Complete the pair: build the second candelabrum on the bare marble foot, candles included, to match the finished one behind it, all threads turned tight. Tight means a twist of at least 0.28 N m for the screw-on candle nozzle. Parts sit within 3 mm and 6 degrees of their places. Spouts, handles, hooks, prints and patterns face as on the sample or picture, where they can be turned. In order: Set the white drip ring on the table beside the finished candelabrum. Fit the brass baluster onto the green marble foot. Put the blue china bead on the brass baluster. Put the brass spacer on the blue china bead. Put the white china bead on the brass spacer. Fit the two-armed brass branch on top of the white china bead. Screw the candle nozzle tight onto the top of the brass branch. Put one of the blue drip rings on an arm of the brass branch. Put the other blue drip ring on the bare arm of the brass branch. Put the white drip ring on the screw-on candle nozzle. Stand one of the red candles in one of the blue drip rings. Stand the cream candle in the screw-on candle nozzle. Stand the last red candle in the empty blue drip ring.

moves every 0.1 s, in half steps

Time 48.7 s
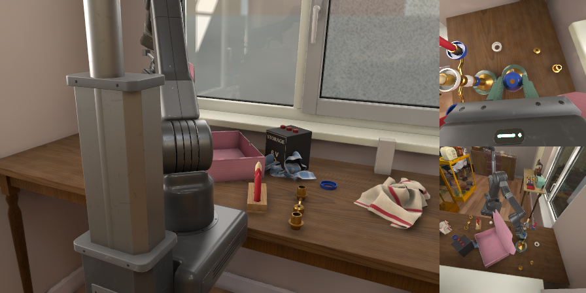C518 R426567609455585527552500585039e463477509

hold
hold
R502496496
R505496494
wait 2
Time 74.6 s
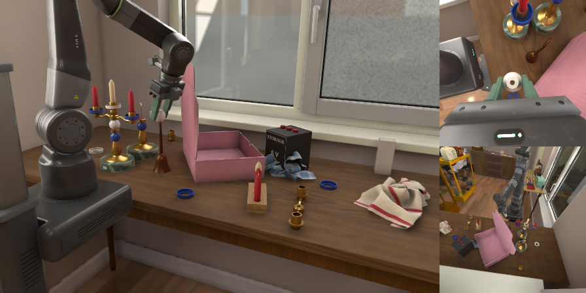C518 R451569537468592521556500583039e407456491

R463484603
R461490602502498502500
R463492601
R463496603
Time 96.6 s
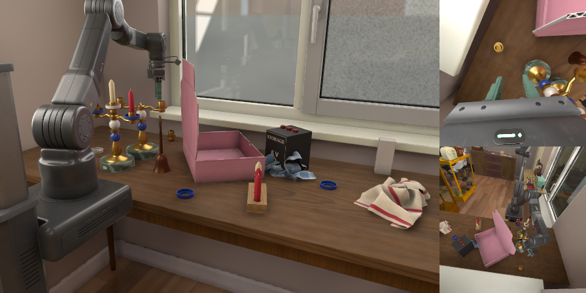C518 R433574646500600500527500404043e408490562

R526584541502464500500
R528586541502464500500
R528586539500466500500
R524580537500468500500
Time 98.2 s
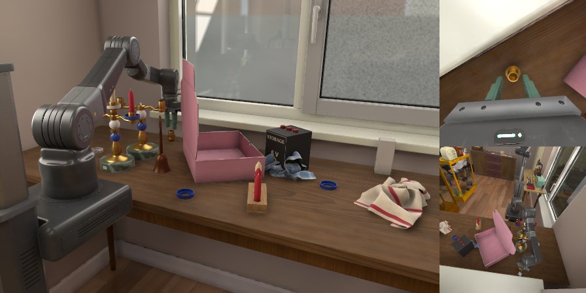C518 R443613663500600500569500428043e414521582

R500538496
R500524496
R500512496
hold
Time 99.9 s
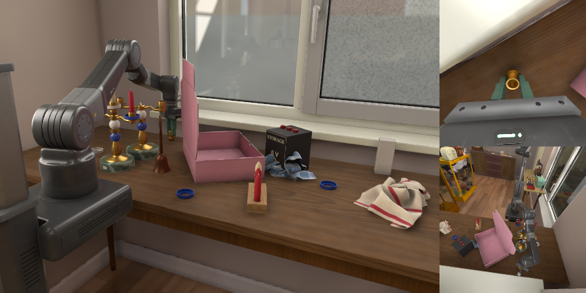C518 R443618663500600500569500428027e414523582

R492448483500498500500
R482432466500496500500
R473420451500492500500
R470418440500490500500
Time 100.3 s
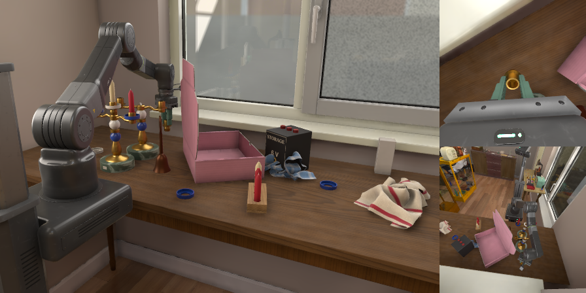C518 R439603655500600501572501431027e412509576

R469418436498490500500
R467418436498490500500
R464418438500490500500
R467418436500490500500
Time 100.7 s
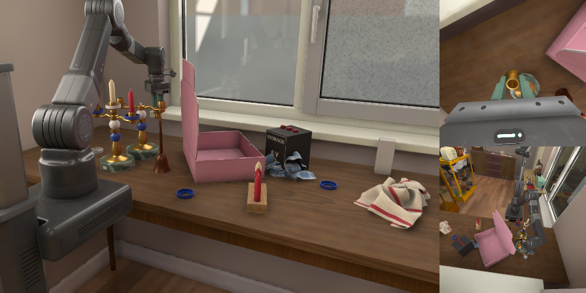C518 R431585641500600501577500436027e407489562

R467418436498490502500
R467418436498490502500
R465422436500490500500
R463428432500490500500
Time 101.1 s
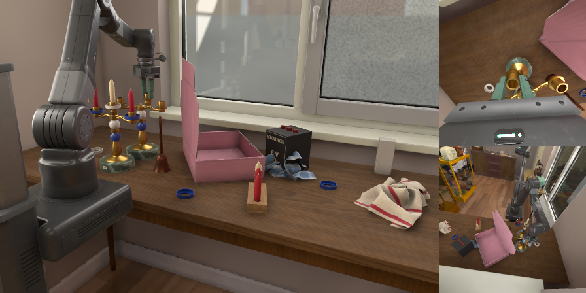C518 R424568627500600501582500443027e403475545

R462446427498490500500
R463464430498492500500
R471482449500494500500
R484494466
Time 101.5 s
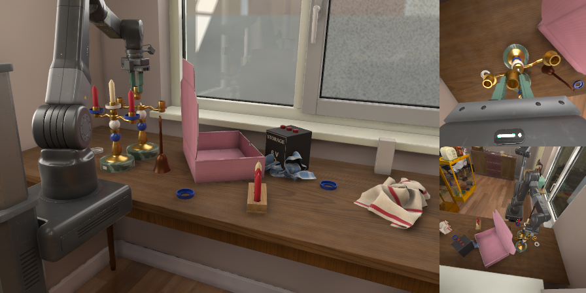C518 R417562614500600501585500447027e399466531

R492500483
hold
R500498498
hold
hold
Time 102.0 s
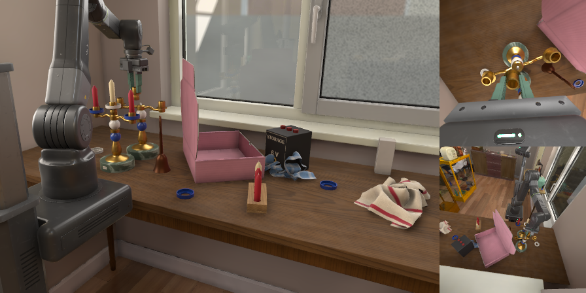C518 R416562613500600500585500447027e399465529

R504498498500498500500
R510498497
R515500496
R517502496
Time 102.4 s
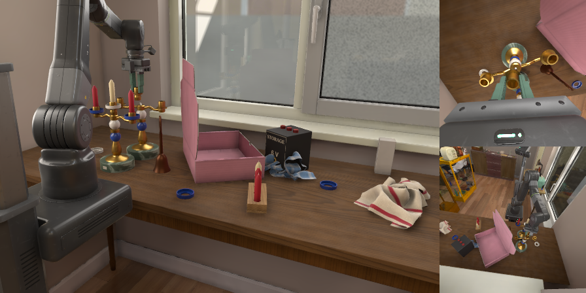C518 R418562612500600500585500448027e400466530

R514504498
R510504497
R506506497
R502506496
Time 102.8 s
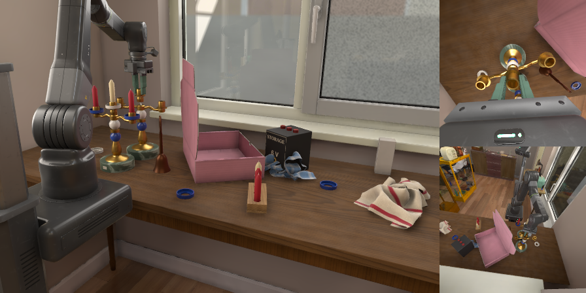C518 R421564612500600500585500448027e401466530

R500506498
R500506498
R500508498
R500508496
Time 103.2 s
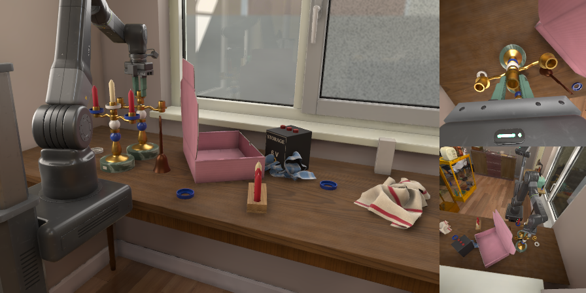C518 R421566612500600500585500448027e401466531

R500506496
R500502498
R500502498
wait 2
R500508498500516500500
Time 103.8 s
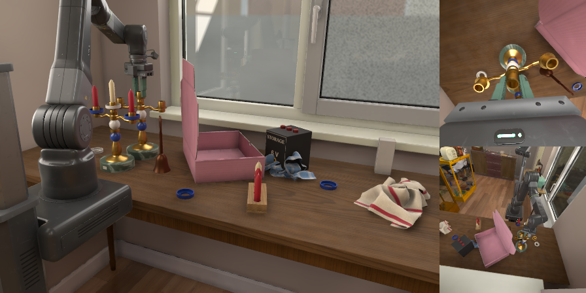C518 R420566612500600500585500448027e401467532

R500512498500538500500
R500512498500568500500
R500512498500588500500
R500512498500574500500
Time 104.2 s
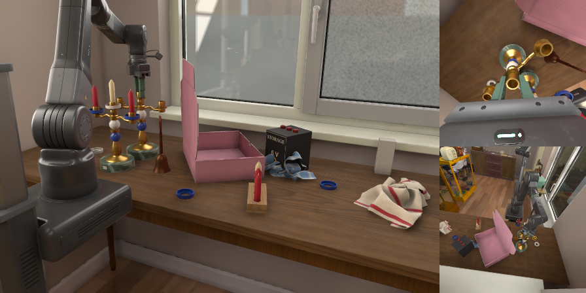C518 R420566612500600500553500415027e401467532

R500512498500550500500
R500512496500538500500
R500512496500536500500
R500512496500536500500
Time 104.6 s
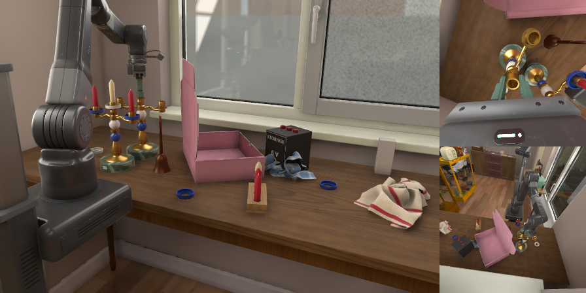C518 R420566612500600500522500403027e401467532

R500512496500536500500
R500512496500536500500
R500512496500536500500
R500512496500536500500
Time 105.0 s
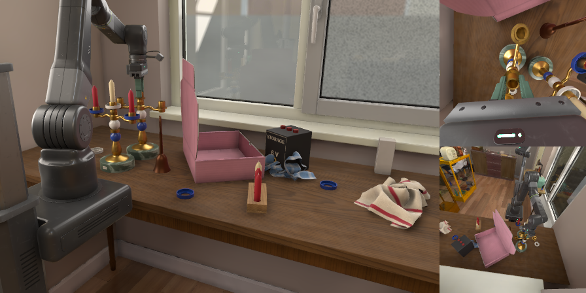C518 R420566612500600500499500400027e401467532

R500512496500536500500
R500512496500536500500
R500512496500536500500
R500512496500536500500
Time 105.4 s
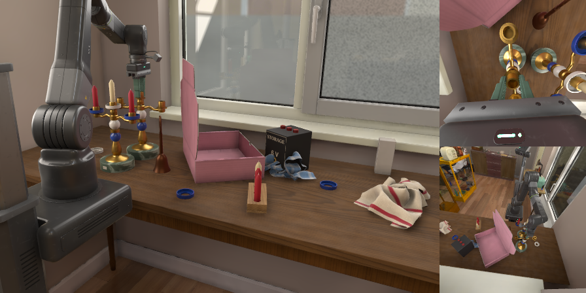C518 R420566613500600500469500405027e401467532

R500512496500536500500
R500512496500536500500
R500512496500536500500
R500512496500536500500
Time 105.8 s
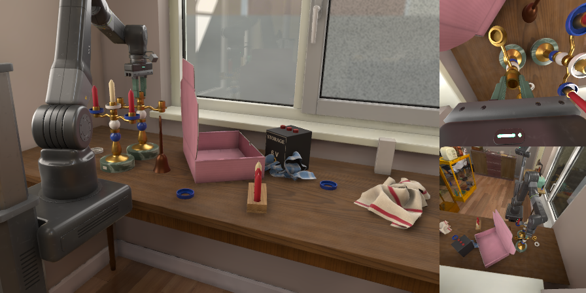C518 R420566613500600500445500417027e401467532

R500512496500542500500
R500512496500566500500
R500512496500588500500
R500512496500574500500
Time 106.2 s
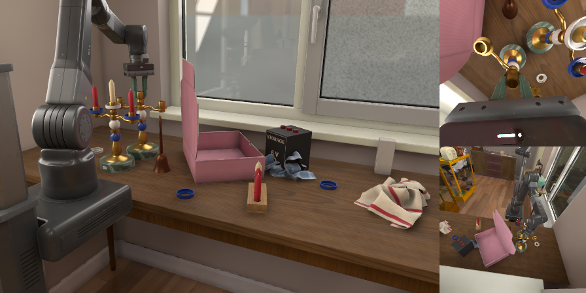C518 R420566613500600500412500452027e401467532

R500512496500550500500
R500512496500538500500
R500512496500536500500
R500512496500536500500
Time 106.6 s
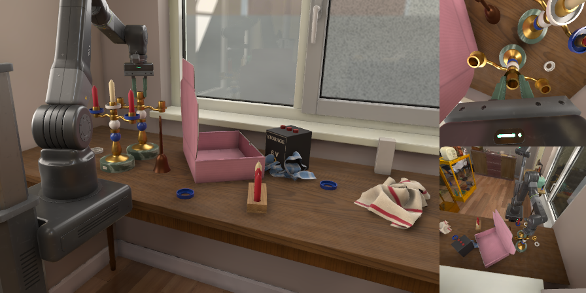C518 R421566613500600500402500483027e401467532

R500512496500542500500
R500512496500566500500
R500512496500592500500
R500512496500604500500
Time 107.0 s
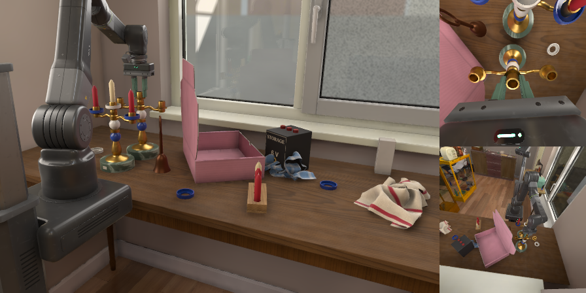C518 R421566613500600500402500522027e401467532

R500512496500606500500
R500512496500608500500
R500512496500602500500
R498512496500576500500
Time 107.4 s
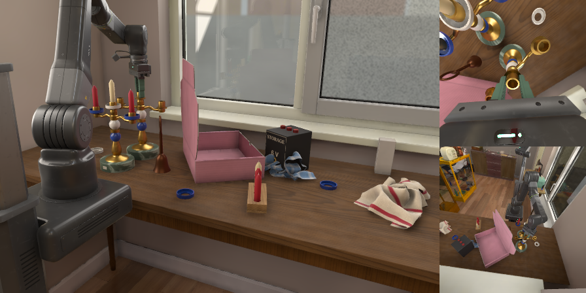C518 R421566613500600500456500590027e401467532

R498510496500550500500
R498510496500540500500
R498510496500538500500
R500510496500536500500
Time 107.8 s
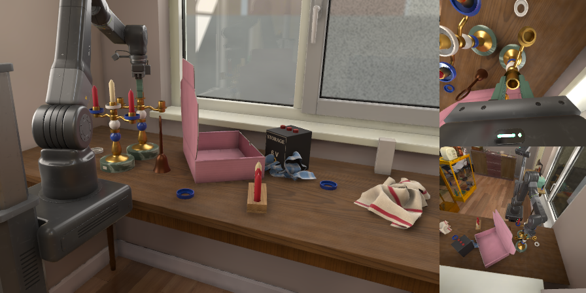C518 R421566613500600500488500599027e401467532

R500510496500540500500
R498510496500566500500
R498510496500588500500
R498510496500574500500
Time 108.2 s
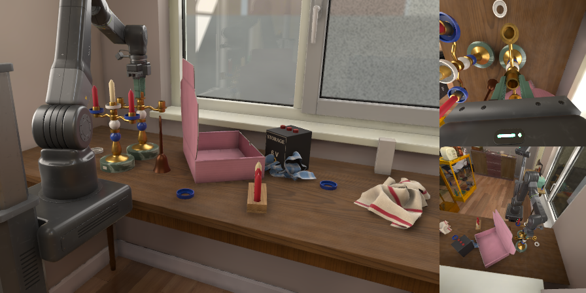C518 R421566612500600500535500594027e401467532

R498510498500550500500
R500510498500538500500
R500510498500536500500
R500510498500536500500
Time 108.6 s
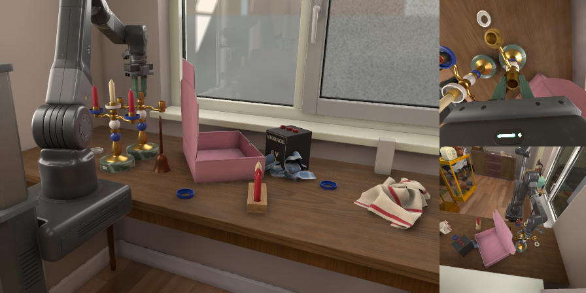C518 R421566612500600500561500579027e401467532

R498510498500540500500
R498510498500566500500
R500510498500588502500
R500504498500576502500
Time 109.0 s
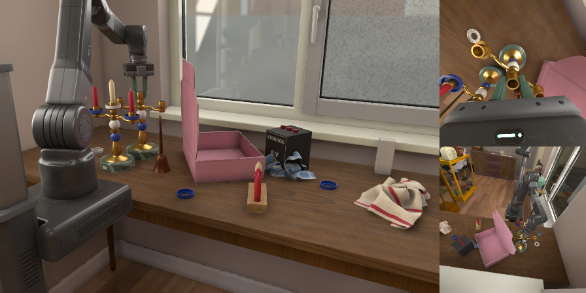C518 R421566612500600500592500539027e401467532

R500500498500550500500
R500498498500526500500
hold
hold
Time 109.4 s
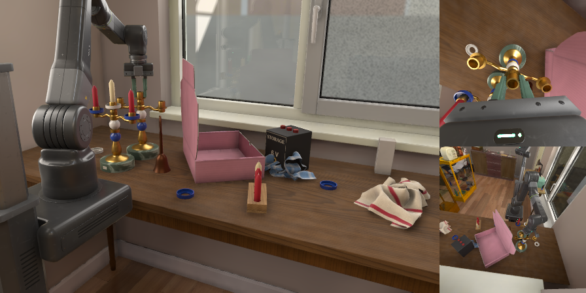C518 R421566612500600500599500516027e401467532

R500498498500500502520
hold
hold
hold
hold
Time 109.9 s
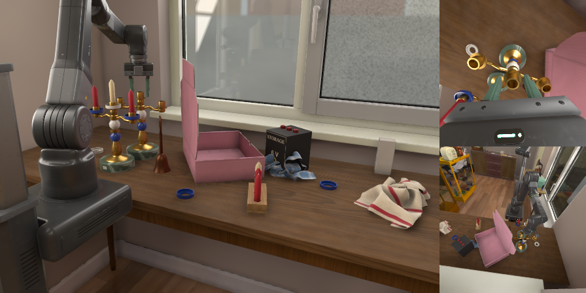C518 R421566613500600500599500516047e401467532

R500500496500500500500
R498500496500496500500
R498498498500484500500
R500498498500466500500
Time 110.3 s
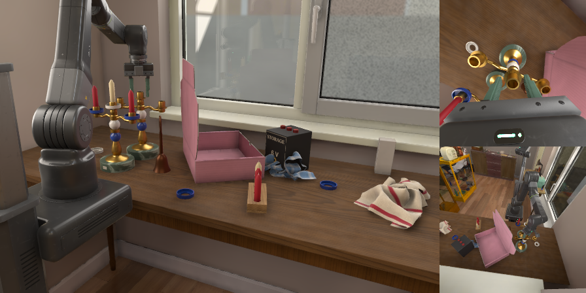C518 R420566613500600500598500522047e401467532

R500500496500436500500
R500500496500410500500
R500498498500398500500
R500498498500396500500
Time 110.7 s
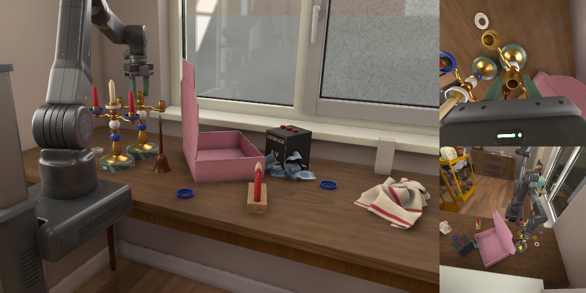C518 R421566612500600500566500575047e401467532

R500498498500396500500
R498498496500398502500
R498498496500398502500
R500498498502396500500
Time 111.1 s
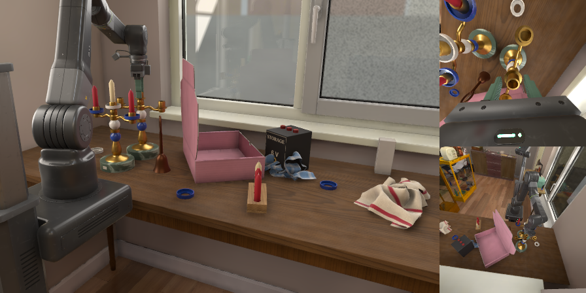C518 R420566612500600500483500599047e401467532

R500500498502396500500
R500500496500398500500
R500498498500398500500
R500498498500396500500
